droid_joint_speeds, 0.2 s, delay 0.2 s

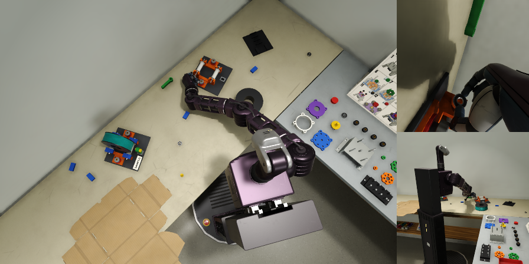R joints 60 -13 -96 39 -8 -61 32, 652 72 39, 59 -67 -45, 75 66 2, 9, tips 14 24 90, 15 53 92, 6 37 53, -8 36 47, -18 35 43. Torso joints 692. Base. Camera -25 211 1305, 29 -6 -96, -25 -97 -1

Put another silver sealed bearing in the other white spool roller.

[-0.03, -0.05, -0.08, -0.16, -0.18, 0.06, 0.16, 1.00, 0.000, 0.000, 0.000, 0.000, 0.000, 0.000, 0.000, 0.000, 0.000, 0.000, 0.000, 0.000, 0.000, 0.000, 0.000, 0.000, 0.000, 0.000, 0.00]
